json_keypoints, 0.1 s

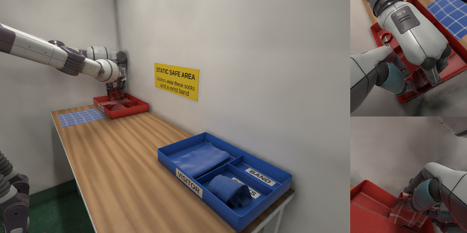R 740 398 115, 6 42 -91, -2 91 42, 0, tips 22 45 154, 34 63 154, 7 65 156. L 816 396 123, -6 42 -91, 3 91 42, 0, tips 23 -47 154, 29 -66 156, 4 -59 154. Base. Camera 266 -1160 477, 55 75 -36, 81 -59 1
{"right": {"points": [732.3, 347.8, 224.1, 740.1, 388.9, 111.2, 739.6, 407.0, 119.5], "thumb": [21.9, 45.3, 154.4], "index": [34.0, 62.7, 154.5], "middle": [7.2, 64.8, 156.4]}, "left": {"points": [822.6, 345.8, 231.4, 816.0, 405.4, 127.0, 815.4, 387.3, 118.6], "thumb": [22.5, -47.1, 154.2], "index": [29.0, -66.2, 155.6], "middle": [4.3, -59.5, 154.0]}, "base": [0.0, 0.0, 0.000]}

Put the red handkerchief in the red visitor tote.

{"right": {"points": [732.8, 344.3, 223.2, 740.3, 385.3, 110.2, 739.8, 403.4, 118.5], "thumb": [25.7, 82.5, 138.4], "index": [28.8, 42.5, 144.2], "middle": [6.6, 49.7, 148.1]}, "left": {"points": [823.2, 343.0, 231.4, 816.8, 402.7, 127.0, 816.2, 384.6, 118.6], "thumb": [25.7, -82.5, 139.0], "index": [28.5, -42.3, 145.0], "middle": [6.5, -50.0, 148.8]}}
